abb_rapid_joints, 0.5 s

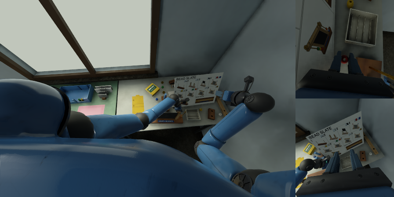R joints 20 15 136 19 -112 166, 523 -308 379, 66 8 -74, 12 -99 1, 34. L joints -33 27 54 21 -60 132, 533 -164 33, 13 -46 -88, -96 -28 0, 24. Torso joints 739. Base. Camera 95 19 868, 48 14 -87, 29 -96 0
T_ROB_R: MoveAbsJ [20.3,15.3,136.5,19.0,-111.9,166.1], vmax, fine, tool0;
T_ROB_R: g_MoveTo 34.3;
T_ROB_L: MoveAbsJ [-33.2,27.1,53.6,21.3,-59.9,131.8], vmax, fine, tool0;
T_ROB_L: g_MoveTo 24.3;
Set_torso [739.0];
Set_base [0.0,0.0,0.0];

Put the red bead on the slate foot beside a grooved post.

T_ROB_L: MoveAbsJ [-33.2,25.7,60.5,20.4,-65.1,134.0], vmax, fine, tool0;
T_ROB_L: g_MoveTo 20.4;
Set_base [-0.2,0.1,0.0];
